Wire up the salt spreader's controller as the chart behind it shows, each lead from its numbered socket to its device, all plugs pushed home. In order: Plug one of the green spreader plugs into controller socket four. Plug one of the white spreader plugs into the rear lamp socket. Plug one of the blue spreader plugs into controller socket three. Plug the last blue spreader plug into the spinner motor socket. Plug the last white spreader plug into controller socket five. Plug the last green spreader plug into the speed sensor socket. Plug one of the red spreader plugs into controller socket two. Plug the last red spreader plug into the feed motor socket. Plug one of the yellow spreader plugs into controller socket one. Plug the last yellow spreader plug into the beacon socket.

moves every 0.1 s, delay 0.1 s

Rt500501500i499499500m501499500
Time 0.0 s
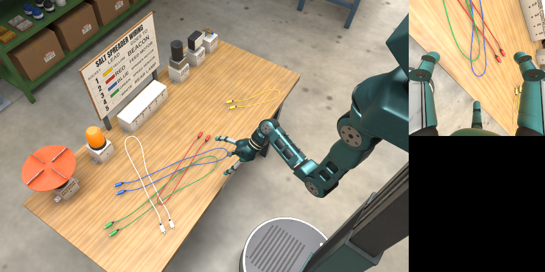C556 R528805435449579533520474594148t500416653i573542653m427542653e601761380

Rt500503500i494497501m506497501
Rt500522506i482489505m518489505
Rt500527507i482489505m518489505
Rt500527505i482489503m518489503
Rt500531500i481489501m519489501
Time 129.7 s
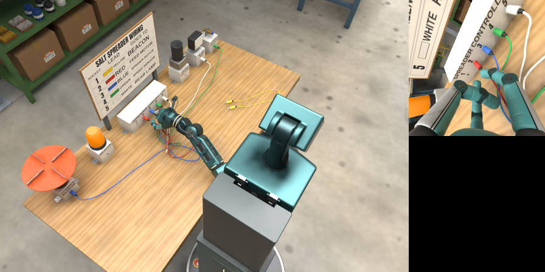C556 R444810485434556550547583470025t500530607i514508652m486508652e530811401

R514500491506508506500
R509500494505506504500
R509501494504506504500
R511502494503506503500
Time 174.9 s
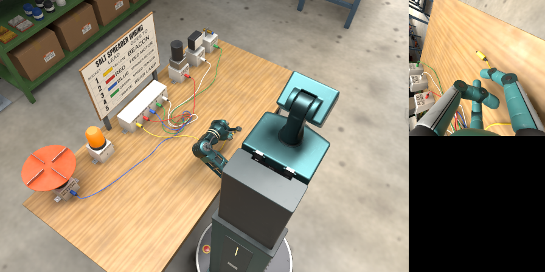C556 R527815474537571560463571440024t500529607i514508652m487508652e550818399

R520517510501502500500
R520521510501502500500
R515520507500502500500
R508517504
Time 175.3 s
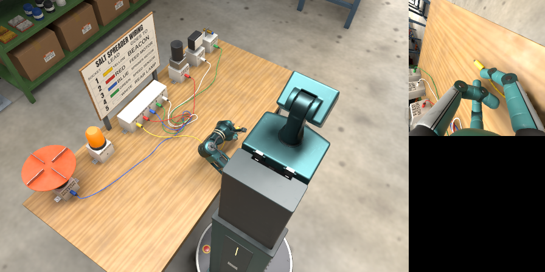C556 R534822478539570560461571441024t500529607i514508652m487508652e555819397

R503513501
R502509501
R501505501
Rm498501500
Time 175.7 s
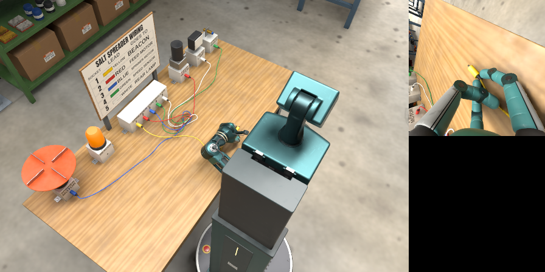C556 R537827479539570559461571442023t500529607i513508652m487507652e557819396

Ri502501502m497502501
Ri503502503m496503502
R500503500i491495499m508495498
Rt500500499i486492493m514492493
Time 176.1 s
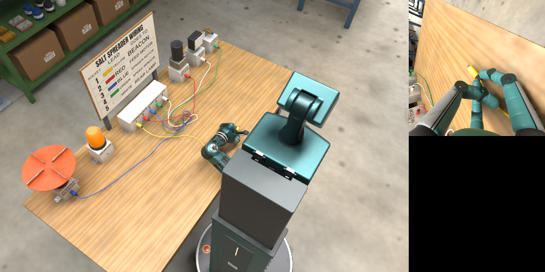C556 R537827479539570559461571442022t500529607i512507652m487507652e557819396

hold
Ri491496494m510495494
Rt500500501i491496495m509496495
Ri491496495m509496495
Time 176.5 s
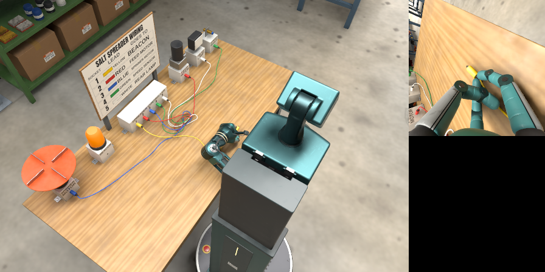C556 R537828479539570559461571442017t500529606i509505651m491505651e557819396

Ri491496495
hold
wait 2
R500496500
R499490500
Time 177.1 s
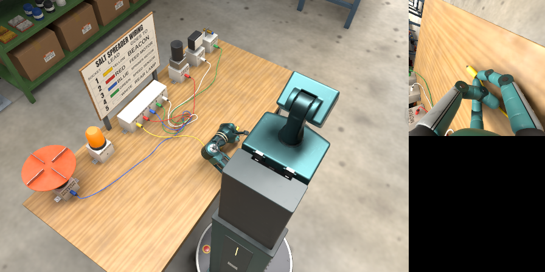C556 R537828479539570559461571442017t500529607i509505651m490505651e557819396

R493484497500498500500
R484483493500496500500
R472485487500491500500
R462488482500486500500
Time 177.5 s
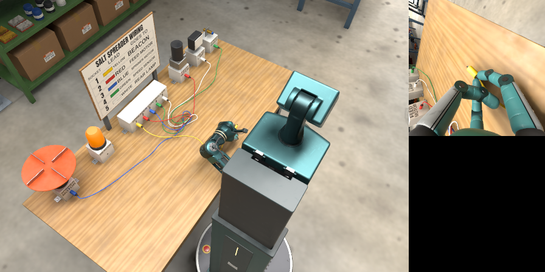C556 R533822477537571560463571440017t500529607i509505651m490506651e555819397

R455492478500483500500
R452494477500482500500
R451495478500482500500
R451496478500482500500
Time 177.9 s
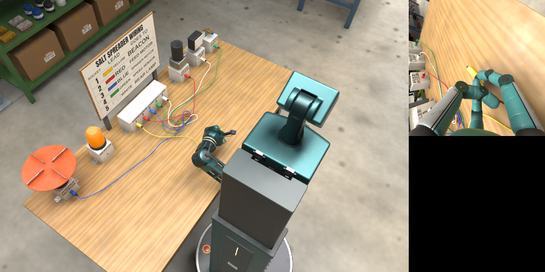C556 R512818468520570568480571433017t500529607i509505651m490506651e551818395

R450498478500482500500
R450499478499483500500
R450499478499483500500
R450499478500482501500
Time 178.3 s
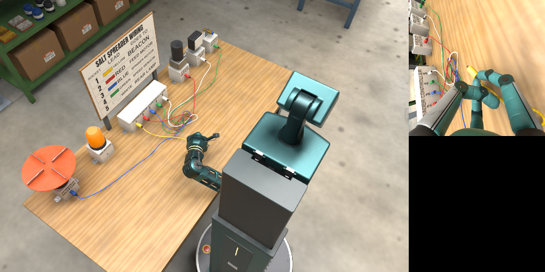C556 R492817460505570571496571430017t500529607i509505651m490506651e547817393

R450499479500482501500
R451500479499482501500
R451500479499482500500
R450500480500482500500
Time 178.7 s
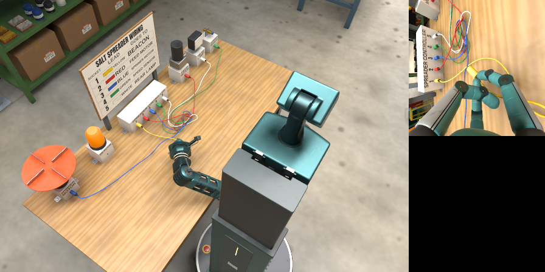C556 R470817451486570570514571431017t500529607i509505651m490506651e540816392

R449501481500482501500
R450502481500482501500
R450501481500482501500
R449501483499482500500
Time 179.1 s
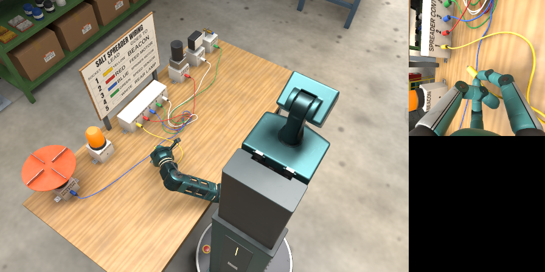C556 R444817441467570563534571438017t500529607i509505651m490506651e530812390

R449502485499481500500
R449503487500481501500
R453504490500482501500
R457504494499483501500
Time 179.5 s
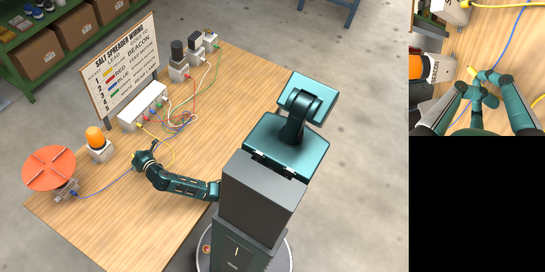C556 R424818435453571553548571448017t500529607i509505651m490506651e523808391

R466504500499487501500
R476504504500492501500
R488503504500496500500
hold
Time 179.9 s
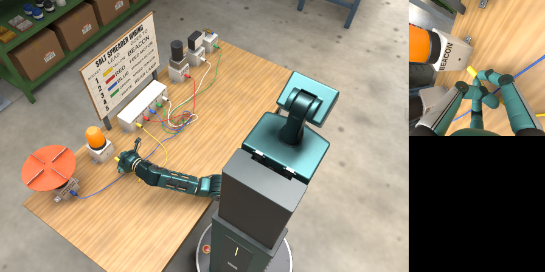C556 R408820433444571543557571458017t500529607i509505651m490506651e515803394

hold
hold
hold
hold
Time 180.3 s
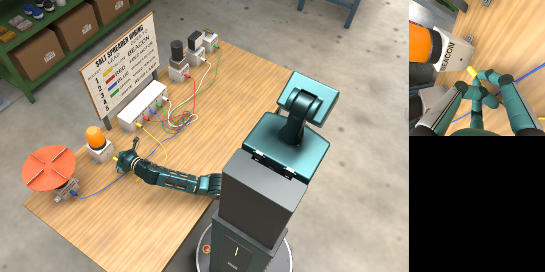C556 R408820434444571542557571458017t500529607i509505651m490506651e515803395

R494501504501500501500
R488502507501500502500
R488501508
R491501506
